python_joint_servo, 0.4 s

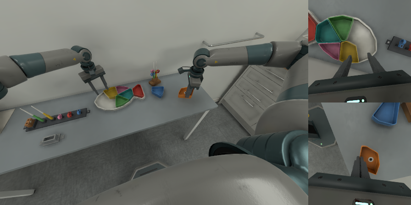R joints 103 67 -115 122 -92 76 -11, 487 -377 91, 0 0 -100, 91 -42 0, 2. L joints 93 24 -106 73 -83 77 -106, 724 162 83, 0 0 -100, -44 90 0, 62. Torso joints 687. Base. Camera 127 -26 604, 58 -19 -79, -32 -95 0
right.servo_j([1.801, 1.163, -2.008, 2.123, -1.613, 1.331, -0.194])
right.gripper.move(0.002)
left.servo_j([1.627, 0.421, -1.847, 1.279, -1.454, 1.340, -1.844])
left.gripper.move(0.062)
torso.move(0.687)
base.move(0.000, 0.000, 0.000)

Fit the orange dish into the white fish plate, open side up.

right.servo_j([1.785, 0.869, -1.974, 2.064, -1.558, 1.291, -0.231])
right.gripper.move(0.000)
left.servo_j([1.717, 0.583, -1.846, 1.319, -1.407, 1.408, -1.971])
left.gripper.move(0.102)
